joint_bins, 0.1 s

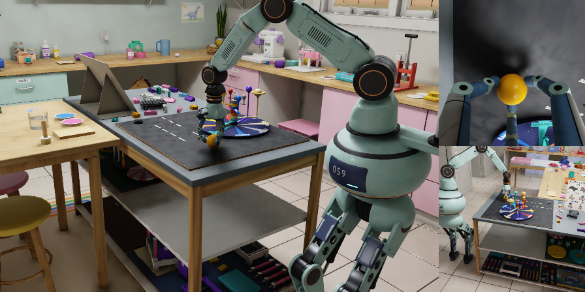R joints 61 47 92 12 38 32, 234 -485 806, -1 0 -100, -21 -98 0, 48, tips 0 -31 146, 28 16 146, -28 16 147. Torso joints 260. Base. Camera 1121 776 1331, -55 -76 -34, -81 58 2

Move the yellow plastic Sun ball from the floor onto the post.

129 123 129 127 132 128 58 128 128 128 128 128 128 128 128 128 128 128 128 128
